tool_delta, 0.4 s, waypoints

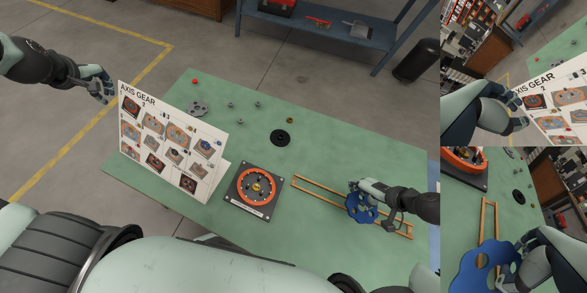R 435 627 172, 3 100 -6, -35 7 93, 18, tips 14 17 92, 14 58 92, 5 38 53, -8 36 47. L -297 378 370, 0 100 0, -4 0 -100, 18, tips 12 -23 105, 20 -54 105, 5 -54 105, -8 -34 55. Base. Head 12 60. Camera 716, 0 87 50, 100 0 0

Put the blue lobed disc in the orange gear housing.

R626586471508502517485t501516492i503487494m500500500r500500500 L499500500500500500501t500500500i500500500m500500500r500500500 B500500500 E500500
